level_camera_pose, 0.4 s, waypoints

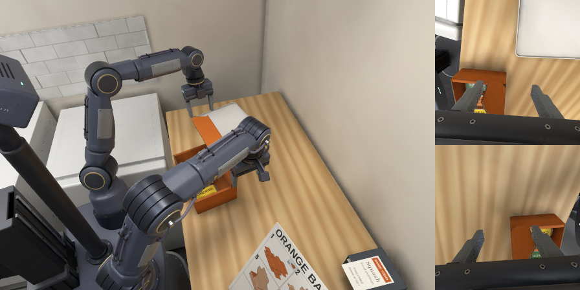R 48 733 563, -5 99 13, -91 0 -41, 78. L -111 734 909, 6 99 -13, 91 0 41, 78. Base. Camera 933, -4 72 70, 100 6 0
R512683391495599513409500459078 L472684477506599487591500541078 B500500500

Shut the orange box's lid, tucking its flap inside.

R507684395495599513410501456078 L474684471506599487592499538078
